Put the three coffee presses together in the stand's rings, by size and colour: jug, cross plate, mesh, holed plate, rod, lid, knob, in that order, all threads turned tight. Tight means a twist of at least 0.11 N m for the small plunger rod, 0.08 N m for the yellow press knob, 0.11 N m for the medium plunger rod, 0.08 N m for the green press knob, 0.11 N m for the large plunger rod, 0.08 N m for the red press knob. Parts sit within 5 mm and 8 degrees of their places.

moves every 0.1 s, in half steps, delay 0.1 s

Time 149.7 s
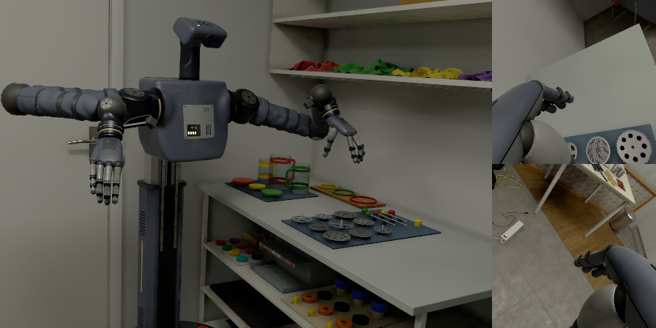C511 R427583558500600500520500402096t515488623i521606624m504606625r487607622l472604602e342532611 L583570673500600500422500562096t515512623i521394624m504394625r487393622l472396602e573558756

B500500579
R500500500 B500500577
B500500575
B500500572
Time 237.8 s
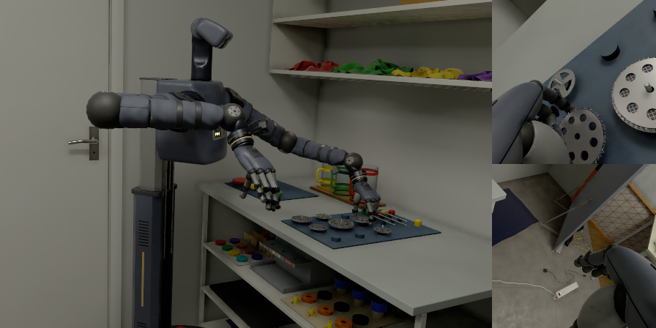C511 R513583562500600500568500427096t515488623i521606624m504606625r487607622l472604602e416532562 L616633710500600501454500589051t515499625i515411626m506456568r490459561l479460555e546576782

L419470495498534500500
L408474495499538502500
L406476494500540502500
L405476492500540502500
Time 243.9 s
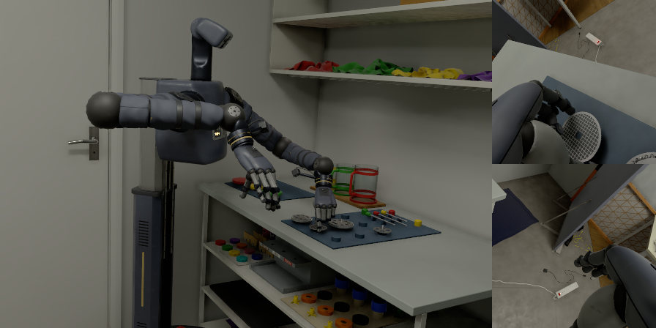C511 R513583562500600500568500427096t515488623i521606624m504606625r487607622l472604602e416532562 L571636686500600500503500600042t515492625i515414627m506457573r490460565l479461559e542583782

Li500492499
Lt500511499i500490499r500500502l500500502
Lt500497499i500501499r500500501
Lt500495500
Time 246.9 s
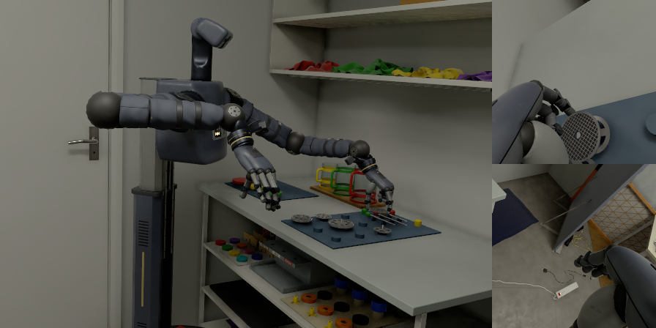C511 R513583562500600500568500427096t515488623i521606624m504606625r487607622l472604602e416532562 L626618690499600500422500562040t515490624i515415625m506457572r490460564l479461558e554575766

L525494502500488498500
L509498502
hold
hold
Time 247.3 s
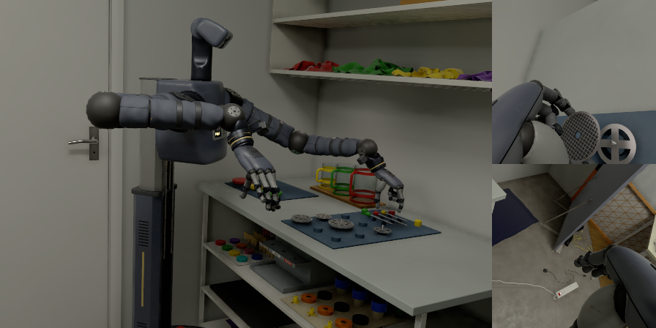C511 R513583562500600500568500427096t515488623i521606624m504606625r487607622l472604602e416532562 L633617691500600500415500553040t515490624i515415625m506457572r490460564l479461558e556573761

L490516494502500500500
L483532490
L480540486
L483540488502500500500
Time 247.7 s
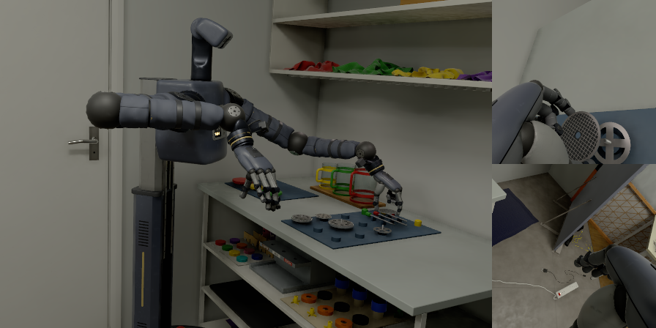C511 R513583562500600500568500427096t515488623i521606624m504606625r487607622l472604602e416532562 L631620690500600500415500553040t515490624i515415625m506457572r490460564l479461558e555575761

L487536491
L493530496
L498526499
L498526500
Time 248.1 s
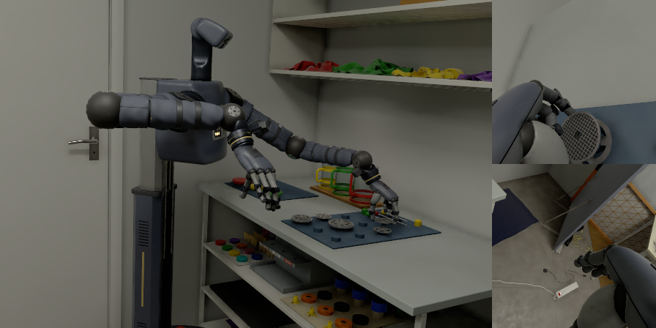C511 R513583562500600500568500427096t515488623i521606624m504606625r487607622l472604602e416532562 L628628688500600501415500553040t515490624i515415625m506457572r490460564l479461558e554578759

L500526500
L500522500
L500512500
hold
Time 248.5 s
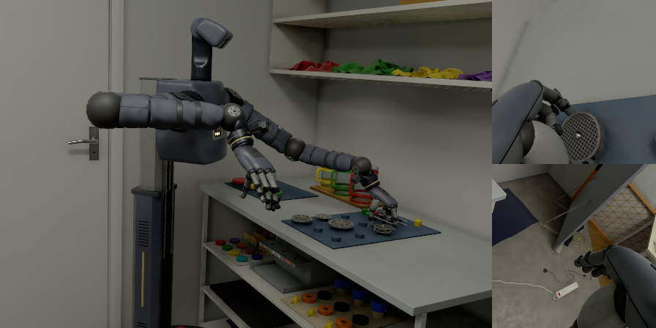C511 R513583562500600500568500427096t515488623i521606624m504606625r487607622l472604602e416532562 L628633688500600501415500553040t515490624i515415625m506457572r490460564l479461558e553580758

hold
Lt500499500
Li500501500
Lt500501500i500499500
Lt500502500i500497500
Lt500504500i500496500
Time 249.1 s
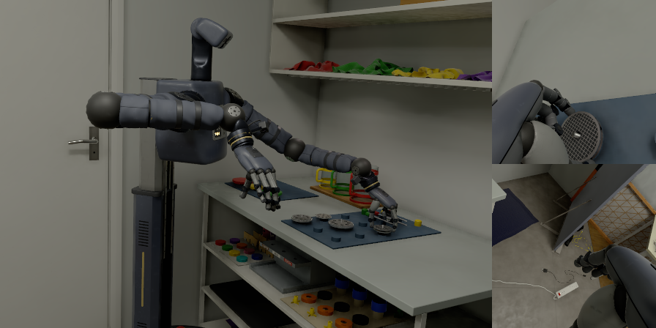C511 R513583562500600500568500427096t515488623i521606624m504606625r487607622l472604602e416532562 L628634688500600501415500553041t515491624i515415625m506457572r490460564l479461558e552581758

Lt500505500i500495500
Lt500507500i500494500m500500501r500500501l500500501
Lm500500502
Li500498500r500500502
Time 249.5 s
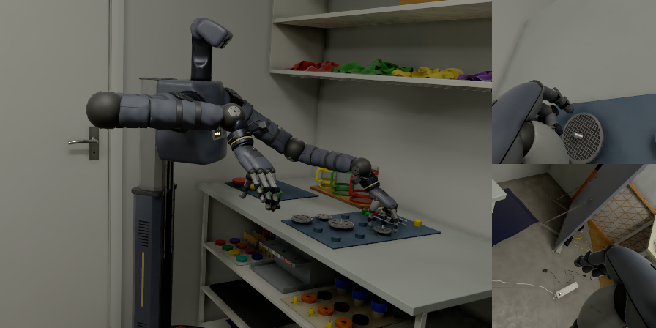C511 R513583562500600500568500427096t515488623i521606624m504606625r487607622l472604602e416532562 L628634688500600501415500553050t515497624i515408625m506457572r490460564l479461558e552581758

Ll500500501
Lm500500501
hold
L500498500
L497480503
L491462506500504500500
L470460521500516500500
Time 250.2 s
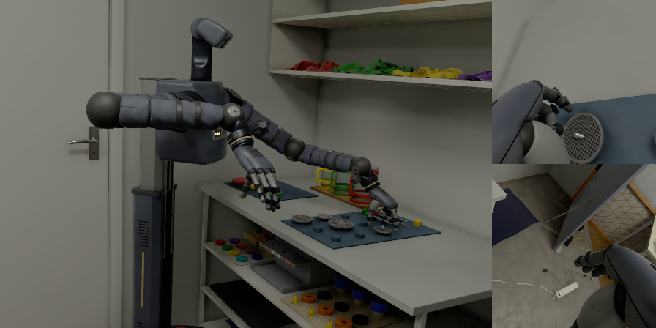C511 R513583562500600500568500427096t515488623i521606624m504606625r487607622l472604602e416532562 L628632688500600501415500553052t515499624i515407625m506457574r490460566l478461559e553580759

L444470540499528502500e486488579
L423486557499536502500
L413496566500540500500
L409500567500544502500
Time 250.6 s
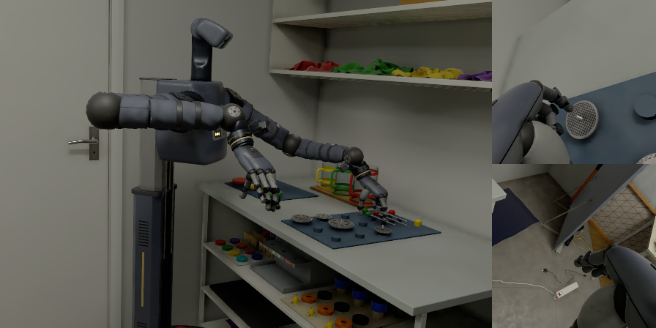C511 R513583562500600500568500427096t515488623i521606624m504606625r487607622l472604602e416532562 L618626695501600501426500567052t515499624i515407625m506457574r490460566l478461559e549578774

L409502565499544502500
L409502565499544502500
L410502564499542502500
L421502558499538502500
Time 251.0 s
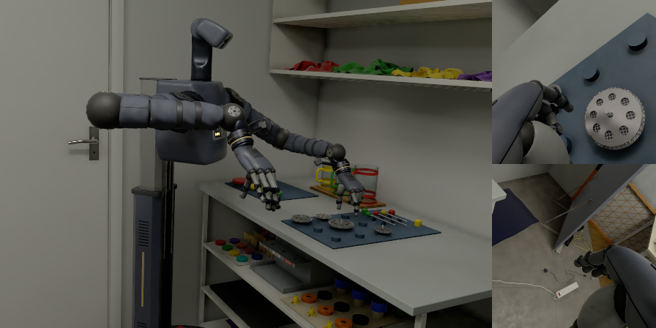C511 R513583562500600500568500427096t515488623i521606624m504606625r487607622l472604602e416532562 L598626709501600500451500587052t515499624i515407625m506457574r490460566l478461559e539574794

L433502549500532502500
L451502536500526502500
L467502524500518502500
L482500512
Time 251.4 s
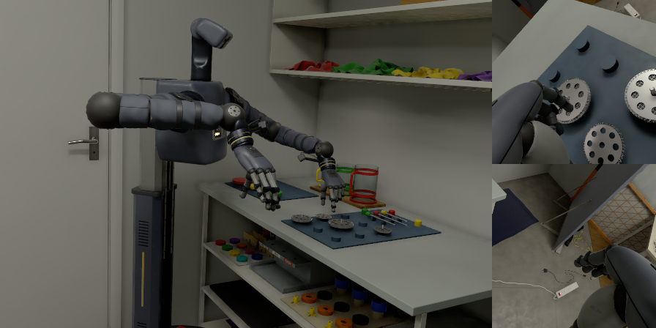C511 R513583562500600500568500427096t515488623i521606624m504606625r487607622l472604602e416532562 L583626720501600500474500596052t515499624i515407625m506457574r490460566l478461559e531568805

hold
hold
hold
L500516500498502500500
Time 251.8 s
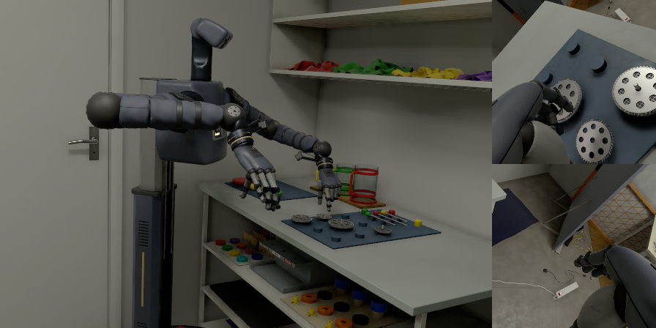C511 R513583562500600500568500427096t515488623i521606624m504606625r487607622l472604602e416532562 L581626721500600500477500597052t515499624i515407625m506457574r490460566l478461559e530567807

L500532500
L500538498
L500536500
L500530500
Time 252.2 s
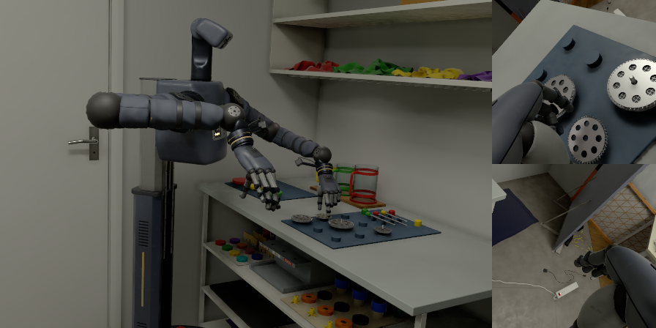C511 R513583562500600500568500427096t515488623i521606624m504606625r487607622l472604602e416532562 L581632721500600499478501598052t515499624i515407625m506457574r490460566l478461559e529569806

L500524500
hold
L500504500
hold
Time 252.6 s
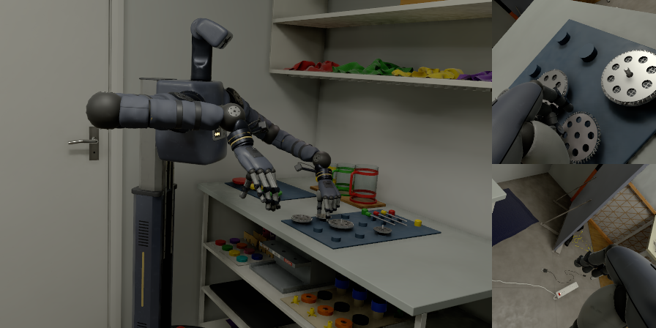C511 R513583562500600500568500427096t515488623i521606624m504606625r487607622l472604602e416532562 L581637721500600499478501598052t515499624i515407625m506457574r490460566l478461559e529571805

hold
Lt500495500i500505500
Lt500494500i500506500
Li500506500
Lt500495500i500506500
Lt500495500i500506500
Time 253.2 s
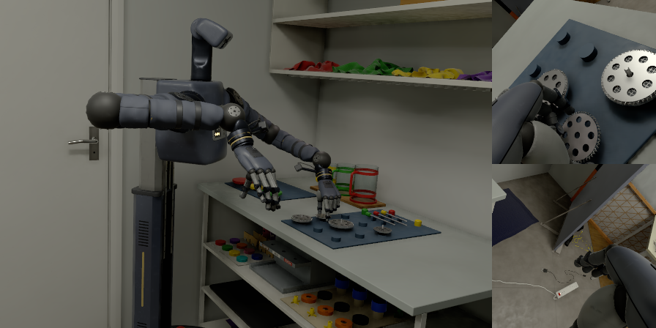C511 R513583562500600500568500427096t515488623i521606624m504606625r487607622l472604602e416532562 L581637721500600499478501598044t515494624i515413625m506457574r490460566l478461559e529571805

Lt500495500i500506500
Lt500499500i500501500
Lt500496500i500504500m500500498r500500499l501500499
Lm500500497r500500497l501500498
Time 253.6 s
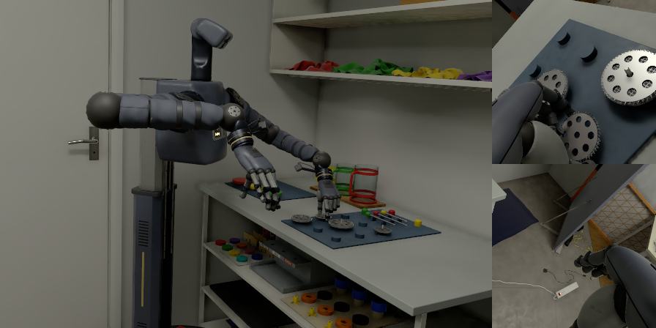C511 R513583562500600500568500427096t515488623i521606624m504606625r487607622l472604602e416532562 L581637721500600499478501598040t515492624i515417625m506457574r490460566l478461559e529571805

Lt500495500i500505500m500500497l500500497
Li501505500m500500497r500500497
Lm500500497l500500498
Lr500499498
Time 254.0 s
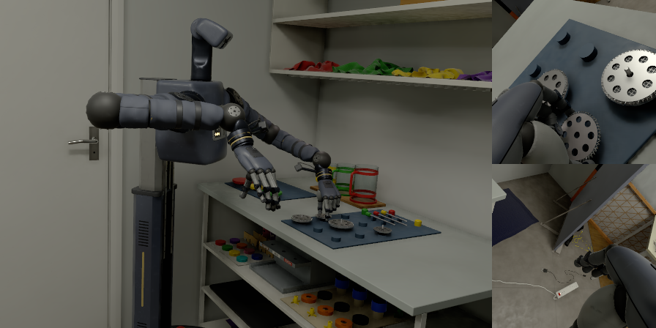C511 R513583562500600500568500427096t515488623i521606624m504606625r487607622l472604602e416532562 L581637721500600499478501598039t515491624i515418625m506456570r490460563l478460557e529571805

L500496500
L502476500
L507456496500496500500e509478504
L534454480500478500500
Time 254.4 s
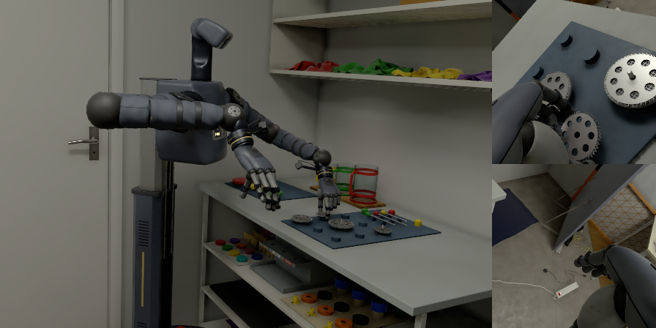C511 R513583562500600500568500427096t515488623i521606624m504606625r487607622l472604602e416532562 L581633721500600499477501597039t515491624i515418625m506457569r490459561l479460556e529571805

L565462462500460502500
L581470450500452502500
L588476446500448500500
L590478446501446498500
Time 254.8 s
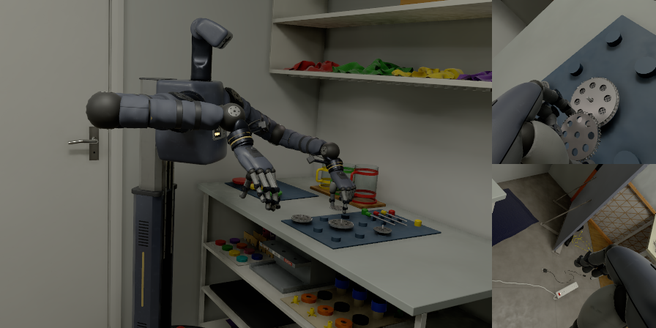C511 R513583562500600500568500427096t515488623i521606624m504606625r487607622l472604602e416532562 L595625713499600499450500587039t515491624i515418625m506457569r490459561l479460556e536571799

L588476446501446498500
L588476446500446498500t502495500l500499499
L588478448500448500500
L585480449502450500500
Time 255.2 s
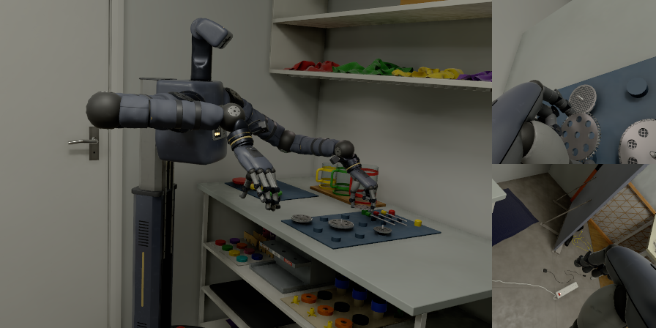C511 R513583562500600500568500427096t515488623i521606624m504606625r487607622l472604602e416532562 L615620701499600499420500560039t515491624i515418625m506457569r490459561l479460555e546576783

L577480453501454498500
L559484463501464498500
L542490476501474498500
L520496489501486498500
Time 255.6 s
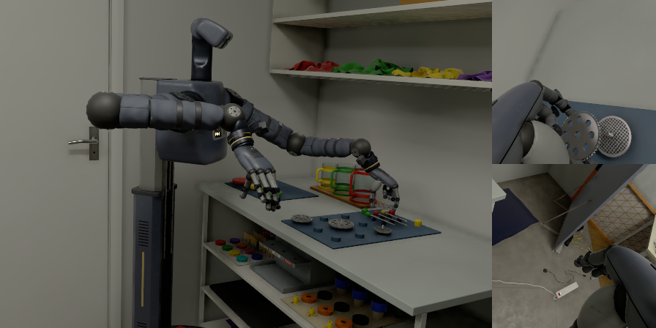C511 R513583562500600500568500427096t515488623i521606624m504606625r487607622l472604602e416532562 L630617693499600500406499533039t516491624i515418625m506457569r490459561l479459555e554576763

hold
hold
Lt499495500
L500502498
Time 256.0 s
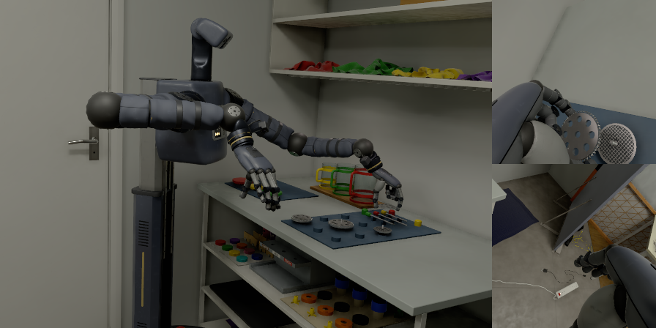C511 R513583562500600500568500427096t515488623i521606624m504606625r487607622l472604602e416532562 L632616692500600500404500529039t516491624i515418625m506457569r490459561l479459555e555575760

L494516493498500500500
L489532488
L485540487498500500500
L487540487496500501500e493512497
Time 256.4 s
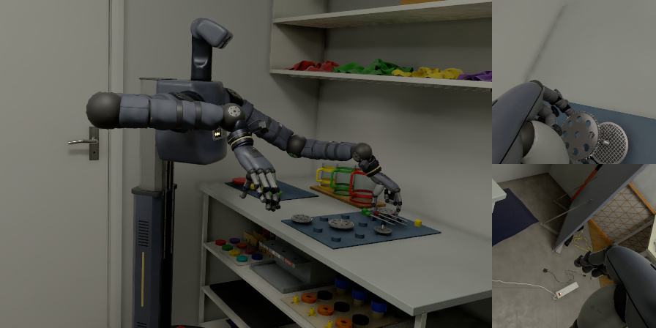C511 R513583562500600500568500427096t515488623i521606624m504606625r487607622l472604602e416532562 L630621690500600499404500529039t515491624i515418625m506457569r490459561l479459555e555577759

L489536490
L495528495
L498526499
L500526500
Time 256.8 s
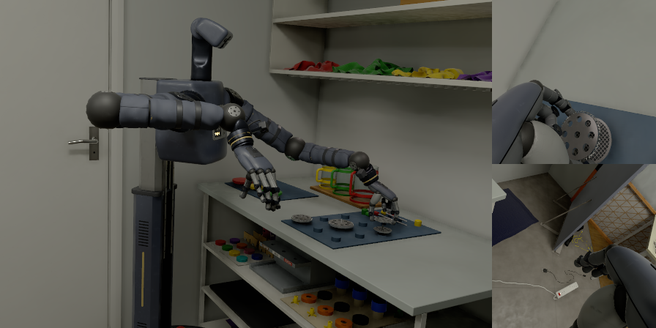C511 R513583562500600500568500427096t515488623i521606624m504606625r487607622l472604602e416532562 L628628688500600498404500529039t515491624i515418625m506457569r490459561l479459555e553580758

L500526500
L500522500
L500512500
L498504500
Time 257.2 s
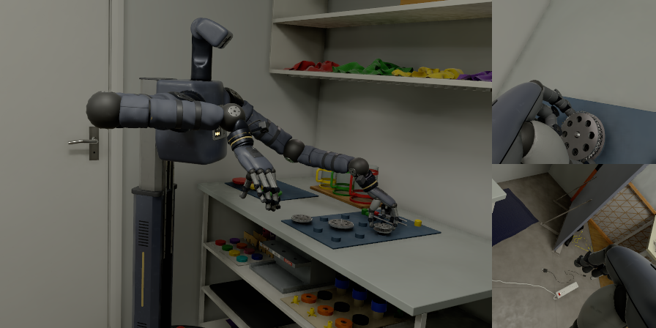C511 R513583562500600500568500427096t515488623i521606624m504606625r487607622l472604602e416532562 L629633688500600498404500529039t515491624i515418625m506457569r490459561l479459555e552582757

hold
hold
Lt501496500i500504500
Lt500499500i500501500
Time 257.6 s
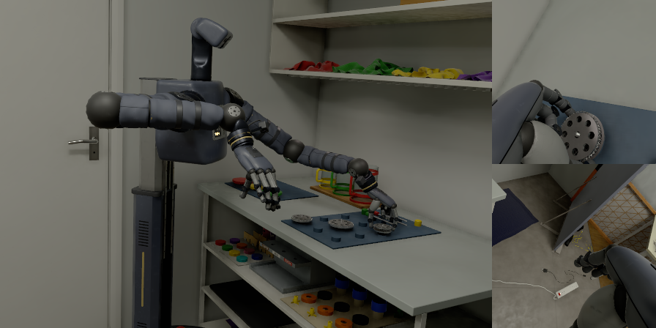C511 R513583562500600500568500427096t515488623i521606624m504606625r487607622l472604602e416532562 L628634688500600498404500529039t515491624i515418625m506457569r490459561l479459555e552582757

Lt500501500i500499500
Lt500502500i500498500
Lt500503500i500497500
Lt500504500i500496500
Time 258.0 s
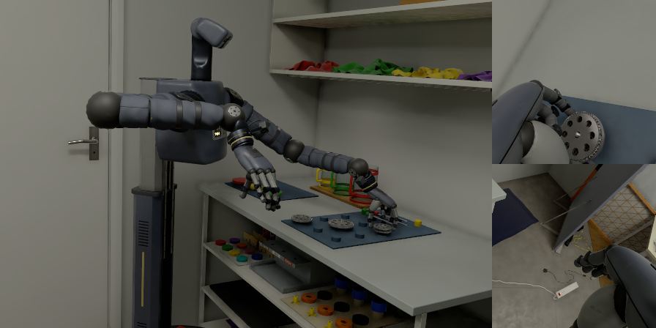C511 R513583562500600500568500427096t515488623i521606624m504606625r487607622l472604602e416532562 L628634688500600498404500529041t515493624i515416625m506457569r490459561l479459555e552582757

Lt500505500i500493500m500500502r500500502l500500502
Lm500500504
Lm500500504r500501503
Lm500500503r500500502l500500502
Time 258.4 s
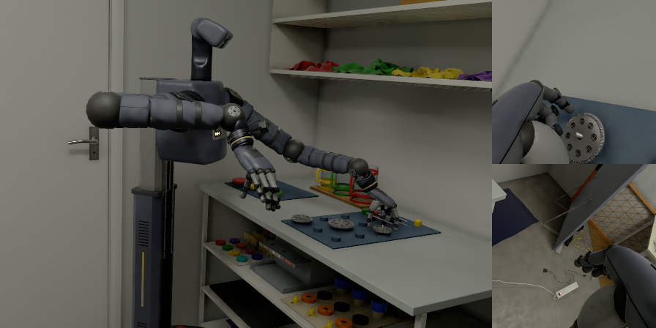C511 R513583562500600500568500427096t515488623i521606624m504606625r487607622l472604602e416532562 L628634688500600498404500529050t515497624i515409625m506457571r490459563l478460556e552582757

Lm500500502r500500502
Lr500500502
L500498500l500501501
L500482500l501501502
L500464500
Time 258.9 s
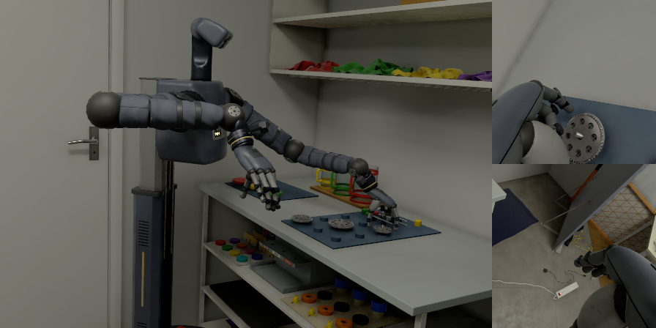C511 R513583562500600500568500427096t515488623i521606624m504606625r487607622l472604602e416532562 L628633688500600498404500529050t515498624i515409625m506457574r491460566l478460558e552582757

L500458500
L500464502
L500478500
hold
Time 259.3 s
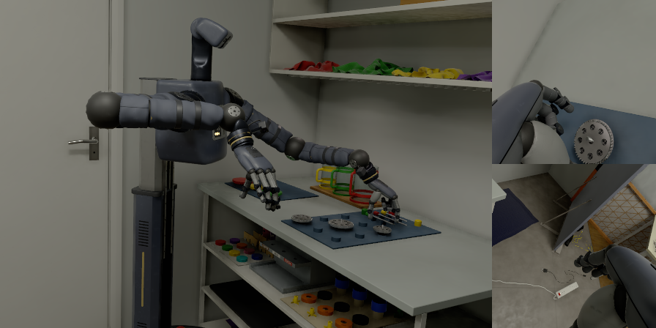C511 R513583562500600500568500427096t515488623i521606624m504606625r487607622l472604602e416532562 L628625688500600498404501529050t515498624i515409625m506457574r491460566l479461560e553579759

L500500500
hold
L500500500
Lt500501500i501498500m500500503
Lt500506500i503493500m499496520
Lt500511500i506492501m499474543
